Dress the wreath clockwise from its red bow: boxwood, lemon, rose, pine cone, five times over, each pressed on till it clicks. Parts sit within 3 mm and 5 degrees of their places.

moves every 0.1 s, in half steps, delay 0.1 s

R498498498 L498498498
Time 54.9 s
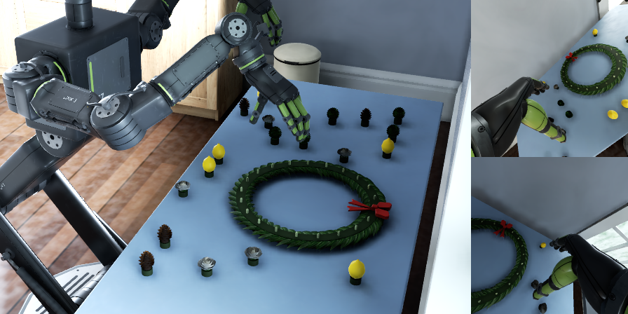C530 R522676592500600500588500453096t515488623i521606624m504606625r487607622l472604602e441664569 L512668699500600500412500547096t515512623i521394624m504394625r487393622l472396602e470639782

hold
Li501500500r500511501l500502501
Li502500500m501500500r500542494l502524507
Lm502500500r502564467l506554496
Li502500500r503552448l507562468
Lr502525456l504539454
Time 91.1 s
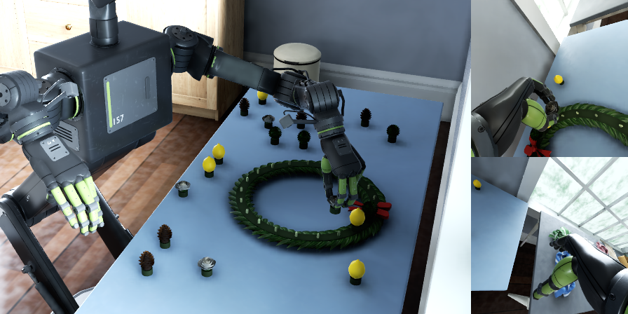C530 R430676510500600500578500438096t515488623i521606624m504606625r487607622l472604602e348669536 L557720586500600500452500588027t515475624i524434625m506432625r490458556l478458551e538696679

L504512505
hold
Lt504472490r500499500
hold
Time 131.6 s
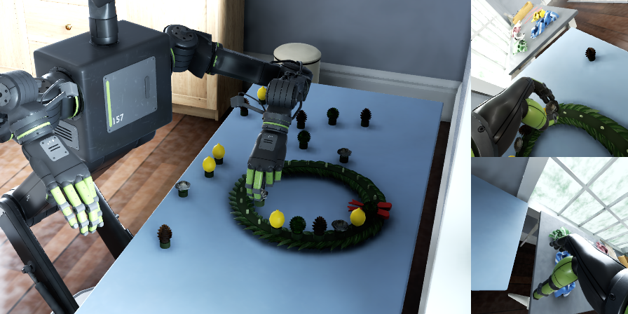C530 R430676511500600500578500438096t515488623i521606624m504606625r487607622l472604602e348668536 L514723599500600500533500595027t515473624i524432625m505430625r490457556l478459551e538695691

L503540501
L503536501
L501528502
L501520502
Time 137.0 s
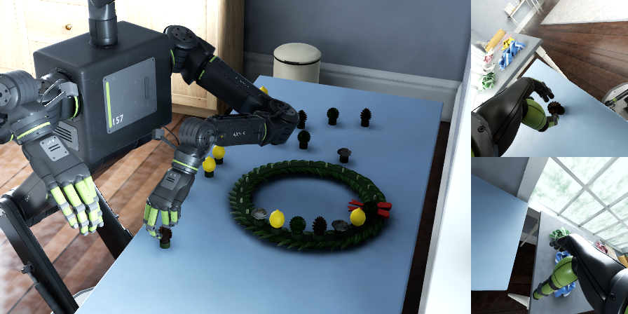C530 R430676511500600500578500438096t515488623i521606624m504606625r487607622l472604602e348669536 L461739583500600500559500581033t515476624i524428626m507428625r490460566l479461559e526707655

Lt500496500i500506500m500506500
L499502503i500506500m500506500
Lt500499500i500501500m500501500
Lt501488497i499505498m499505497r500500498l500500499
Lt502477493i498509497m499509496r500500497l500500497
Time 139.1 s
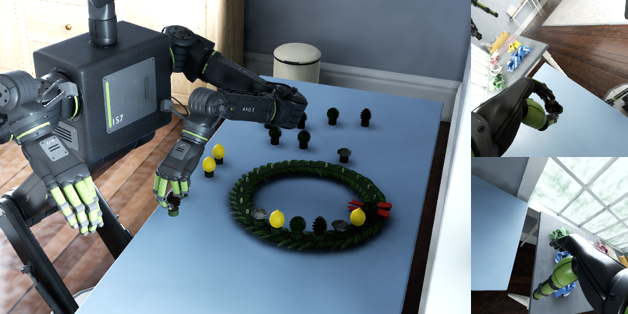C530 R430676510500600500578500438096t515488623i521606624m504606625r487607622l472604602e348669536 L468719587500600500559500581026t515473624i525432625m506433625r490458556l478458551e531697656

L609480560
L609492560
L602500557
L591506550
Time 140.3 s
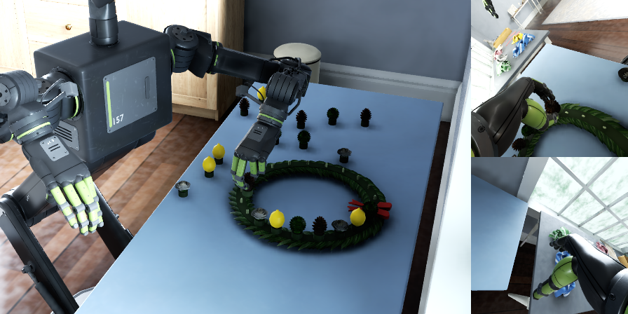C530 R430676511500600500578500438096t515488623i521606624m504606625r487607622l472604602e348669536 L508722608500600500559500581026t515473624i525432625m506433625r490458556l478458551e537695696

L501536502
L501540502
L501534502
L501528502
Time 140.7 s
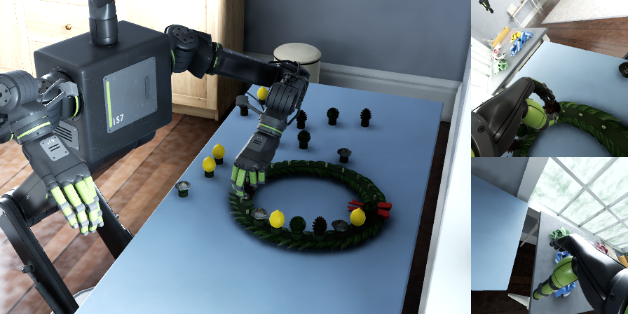C530 R430676511500600500578500438096t515488623i521606624m504606625r487607622l472604602e348669536 L508729608500600500559500581026t515473624i525432625m506433625r490458556l478458551e536698697

L499520503
L499516503
L501514502
L501508502
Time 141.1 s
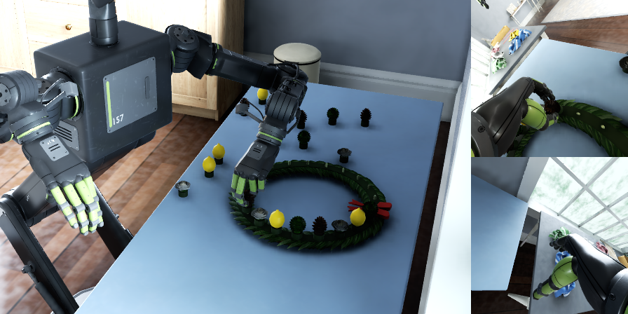C530 R430676511500600500578500438096t515488623i521606624m504606625r487607622l472604602e348669536 L508734608501600500559500581026t515473624i525433625m506433625r490458556l478458551e535700698

hold
hold
L498510501t503471489i497516495r500499500
L498520501t503469488m499514494
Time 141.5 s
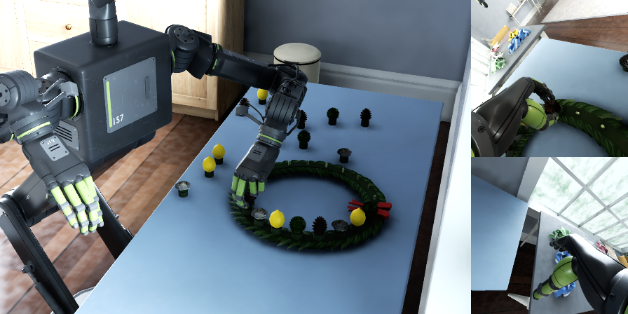C530 R430676511500600500578500438096t515488623i521606624m504606625r487607622l472604602e348669536 L508735608501600500559500581026t515473624i524433625m506433625r490458556l478458551e535700698

L501524502i497516495
L501528502501500502500m500513495
L501530502
hold
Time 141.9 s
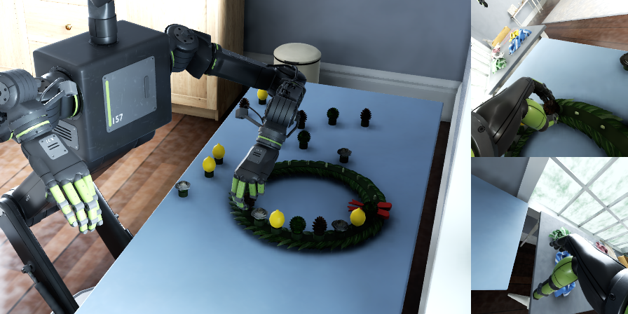C530 R430676511500600500578500438096t515488623i521606624m504606625r487607622l472604602e348669536 L508736608500600499559501581025t514475624i523434625m506435624r490457556l478458551e535701699

L501526502
hold
L501524502t503475492i499511497m499510497
L501512502t501491498i500504499m500503499
L501500502t500501500i500499500m500499500
L501498502t500503500i500497500m500497500
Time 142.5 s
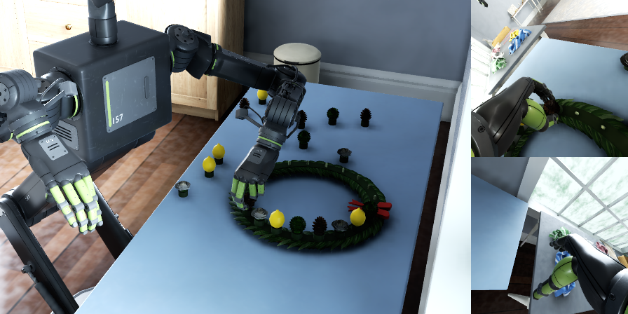C530 R430676511500600500578500438096t515488623i521606624m504606625r487607622l472604602e348669536 L508736608500600499559501581026t514476624i524434625m506435624r490457556l478458551e535701699

L501498504t500504500i499495500m500495500
L499492504t500505500i500492500m500492501r500502503l501502502
L499484503r500503504l500501503
L501472502t501502500m500496501r500501505l501502506
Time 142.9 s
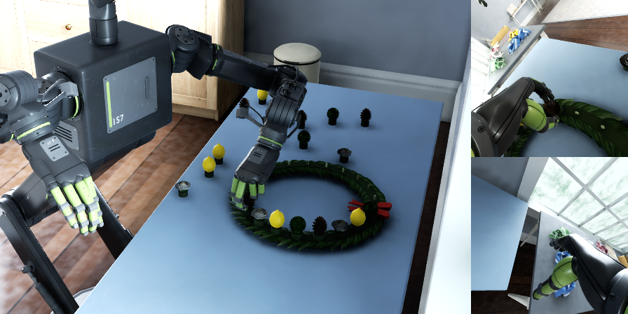C530 R430676511500600500578500438096t515488623i521606624m504606625r487607622l472604602e348669536 L508736608500600500559500581036t514480624i523429625m507429624r490457557l478458551e535701699

L501460502r500501503l500501503e509478495
L501448502l501502503
L499440504r500500502l500501503
L499442503r500500502
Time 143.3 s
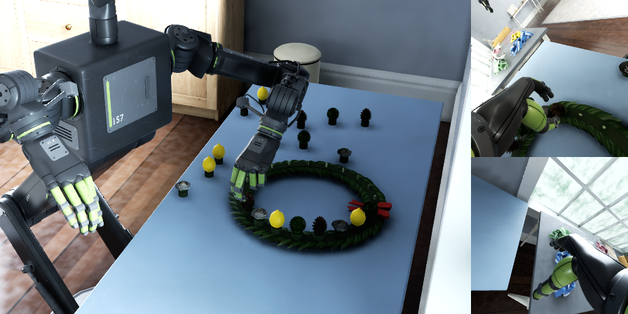C530 R430676511500600500578500438096t515488623i521606624m504606625r487607622l472604602e348669536 L508727608500600500559500581042t515482624i524425625m507425625r490460561l478461556e537697697

L499452503r500500502
L501466502r500500502l500500501
L501480502r500500502
L499490503r500500502
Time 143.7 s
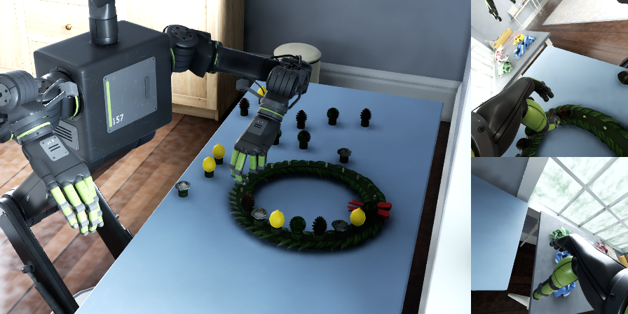C530 R430676511500600500578500438096t515488623i521606624m504606625r487607622l472604602e348669536 L508717608500600499559501581042t515482624i524425625m507425625r490460564l478461559e538693695

hold
hold
hold
B499501504
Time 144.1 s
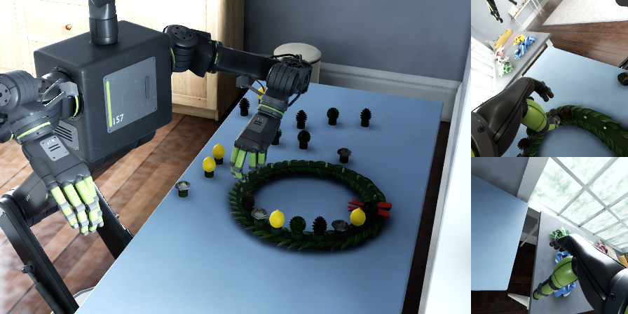C530 R430676511500600500578500438096t515488623i521606624m504606625r487607622l472604602e348669536 L508716608500600500559501581042t515482624i524425625m507425625r490460566l478461559e538692695

B495502516
L501498504 B490505533
B484507548
B481509559
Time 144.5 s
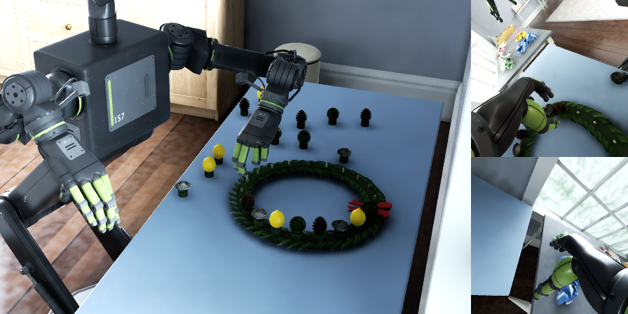C530 R438676514500600501582500443096t515488623i521606624m504606625r487607622l472604602e353669535 L510716617500600500553500585042t515482624i524425625m507425625r490460566l478461559e535692703

B479509565
B479509565
B481508559
B484507550
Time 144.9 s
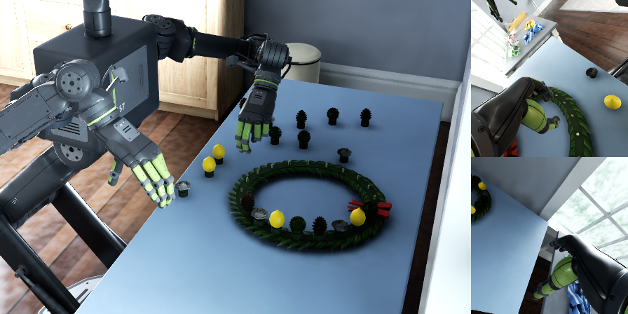C530 R459676530500600500592500460096t515488623i521606624m504606625r487607622l472604602e371669533 L509716645500600499536501593042t515482624i524425625m507425625r490460566l478461559e518692733

B489505536
B494503520
hold
hold
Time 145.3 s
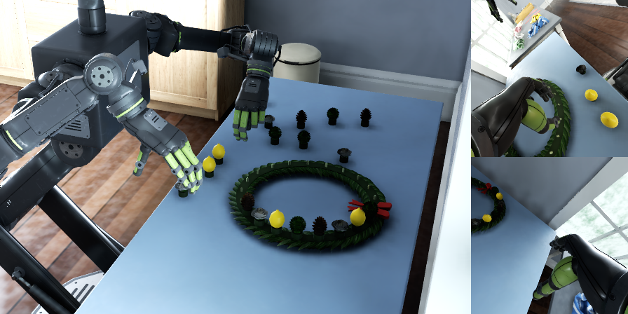C530 R468676538500600500595500469096t515488623i521606624m504606625r487607622l472604602e382669533 L507716657500600499527501596042t515482624i524425625m507425625r490460566l478461559e505692749

hold
hold
hold
L512500516
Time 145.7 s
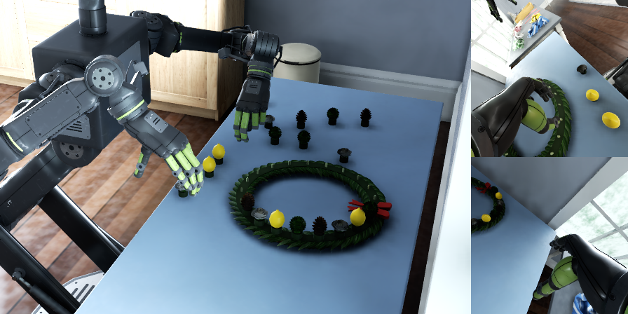C530 R468676537500600500595500469096t515488623i521606624m504606625r487607622l472604602e382669533 L507716656500600500527500596042t515482624i524425625m507425625r490460566l478461559e505692748

L526502532500498500500
L542502546500494500500
L554504558500494500500
L567506573500494500500
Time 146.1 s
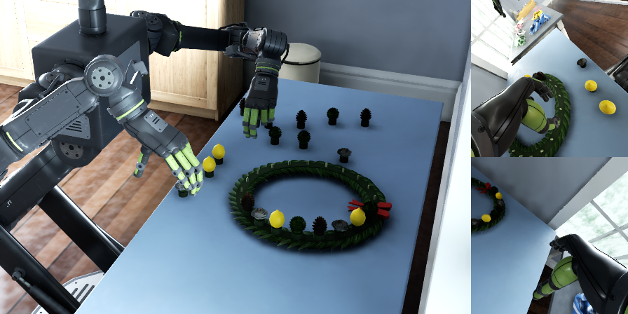C530 R468676538500600500595500469096t515488623i521606624m504606625r487607622l472604602e382669533 L515717664500600500524500597042t515482624i524425625m507425625r490460566l478461559e503692753

L579506585498494500500
L587506591500496500500
L587506591500496500500
L581510585500494500500
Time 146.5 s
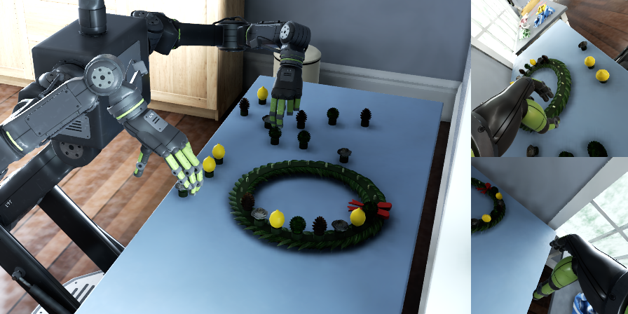C530 R468676538500600500595500469096t515488623i521606624m504606625r487607622l472604602e382669533 L532718683500600500521501598042t515482624i524425625m507425625r490460566l478461559e497690761

L571516575500494498500
L556524558500494498500e498492506
L540530542e498496504
L524528526502496498500e498506500
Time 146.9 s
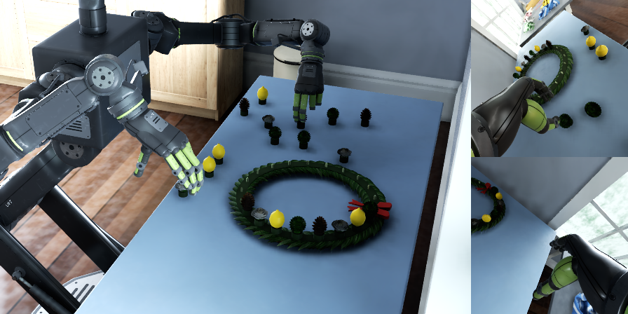C530 R468676538500600500595500469096t515488623i521606624m504606625r487607622l472604602e382669533 L547723698500600499516501599042t515482624i524425625m507425625r490460566l478461559e496689764

L508524510
L502512502
hold
hold
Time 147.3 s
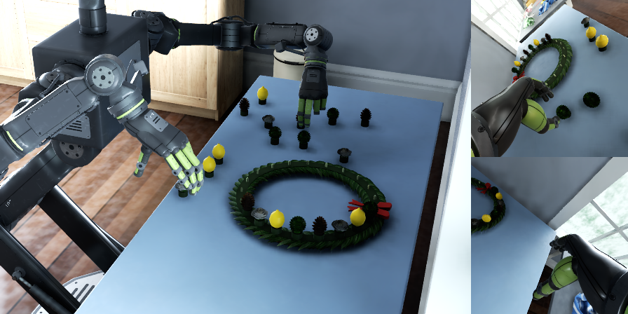C530 R468676538500600500595500469096t515488623i521606624m504606625r487607622l472604602e382668533 L549728700500600500515500599042t515482624i524425625m507425625r490460566l478461559e495691764

hold
hold
hold
L498496500
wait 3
L498518504
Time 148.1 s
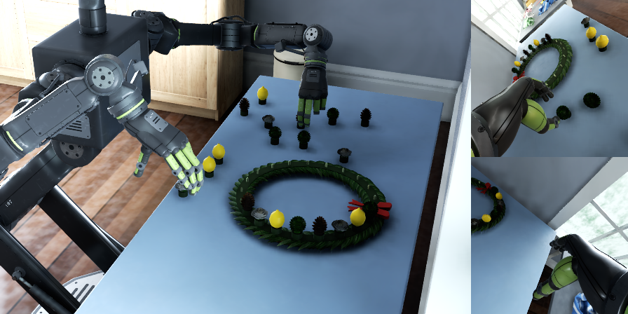C530 R468676538500600500595500469096t515488623i521606624m504606625r487607622l472604602e382668533 L549727700500600500515500599042t515482624i524425625m507425625r490460566l478461559e495690764

L498536508i500499500
L500548508t500493500i500503500m500503500r500500499
L500550504t500496500i500504500m500504500r500500501
L498540500t500496500m500504500
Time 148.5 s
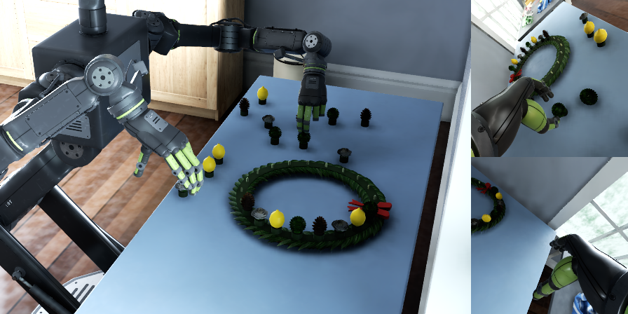C530 R468676538500600500595500469096t515488623i521606624m504606625r487607622l472604602e382668533 L549734701500600500515500599040t515481624i524425625m507426625r490460566l478461559e494693764

L498524502t500497500i500504500m500504500r500500501
Li500503500m500504500
Lt500502500i500504500m500499500
hold
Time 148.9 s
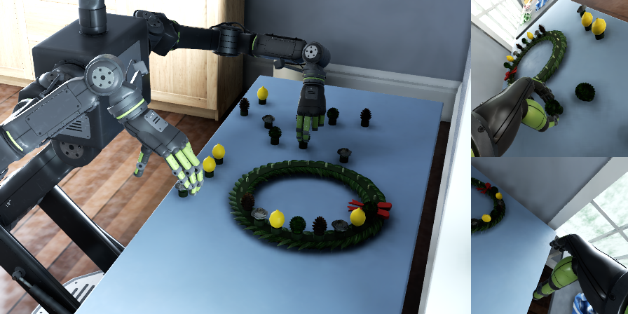C530 R468676538500600500595500469096t515488623i521606624m504606625r487607622l472604602e382668533 L549741701500600500515500599032t515477624i524430625m507430625r490460566l478461559e494695764

L500500500t500495499i500501500m500502499r500500499
Lt501484497i499505499m499508498r500500497l501499498
L498496500t501483497i499505499m499509498
L498486502t501487497m500507498r500500497l501499497
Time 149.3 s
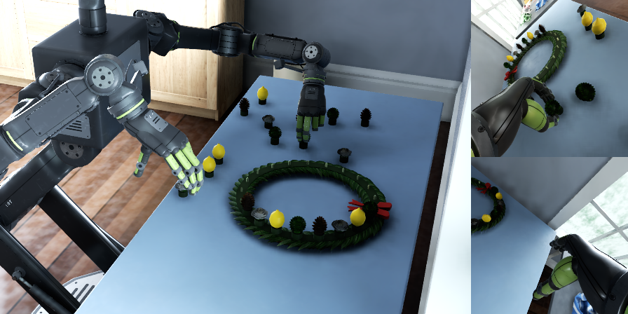C530 R468676538500600500595500469096t515488623i521606624m504606625r487607622l472604602e382668533 L549741701500600500515500599030t515476624i524431625m506431625r490460565l478461559e494695764

L498476502t501485497i499508498m500508498r500500497
L498466502t501483496i499510498m500509497l500500498
L498462500t501482495i499510497r500500497l500500498
L500474500t501480494i499511497m500511496r500500497l500500498
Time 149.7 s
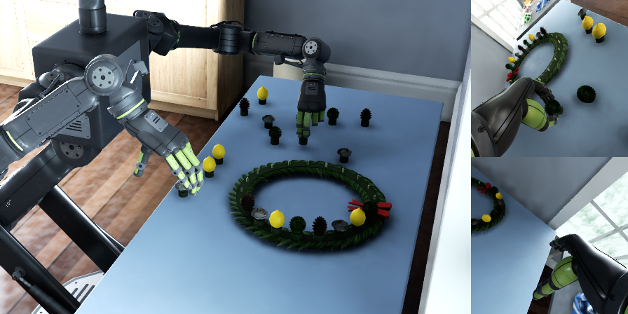C530 R468676538500600500595500469096t515488623i521606624m504606625r487607622l472604602e382668533 L549736701500600500515500599029t515475624i524431625m506432625r490460562l479460556e494694764

Lt501479494l500499498
Lr500499497l500499498
L498498502t502478494i498511497m499512496l500499498
L498494500i498512497l500499498
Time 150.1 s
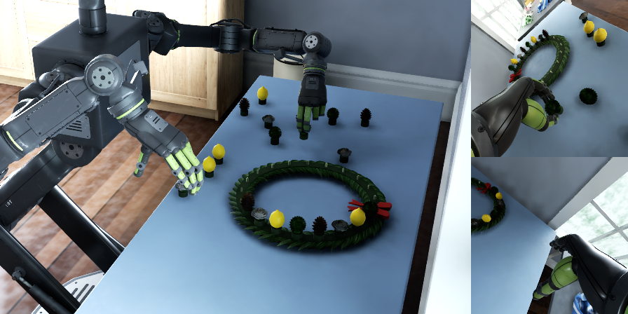C530 R468676538500600500595500469096t515488623i521606624m504606625r487607622l472604602e382668533 L549733701500600500515500599028t515475624i524432625m507432625r491460559l479459553e494693764

L496476498500506500500t502477493r499499498
L494454494500514500500t502476493
L486438480500518500500m500512496r499499499
L476432460500520500500r500498499e524478478
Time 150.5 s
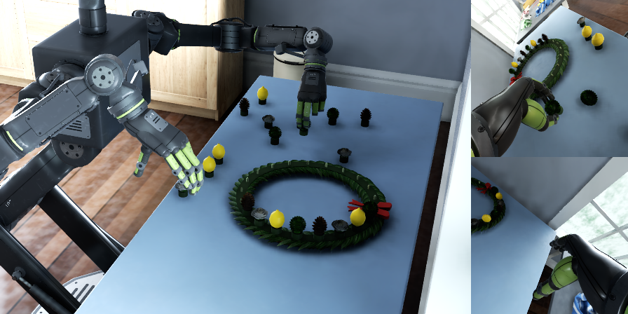C530 R468676538500600500595500469096t515488623i521606624m504606625r487607622l472604602e382668533 L549728701500600500520500598028t515475624i523432625m506432625r490458556l478458551e496691763

L460442434500522500500
L447460412500522500500
L439480398500522500500t502475492
L439492396500520500500
